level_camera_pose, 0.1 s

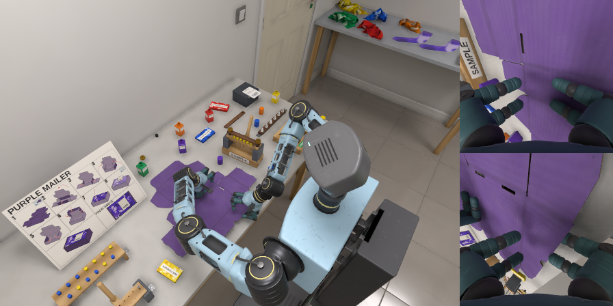R 59 1093 633, -56 83 0, 77 52 -38, 42, tips 19 -27 112, 19 30 114, -19 25 109, -19 -27 112. L -83 1102 775, 34 83 44, -52 56 -64, 38, tips 19 28 112, 19 -27 112, -19 -27 112, -19 28 112. Base. Camera 1117, 2 75 66, 100 -2 0
R515773408444583500577552462042t500500500i500500500m500500500r500500500 L479775444534583544448556436038t500500500i500500500m500500500r500500500 B500500500

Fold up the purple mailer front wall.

R512773412454586520576550458039i500498497r500499500 L480778443536582545449557436044t500511504r500510504
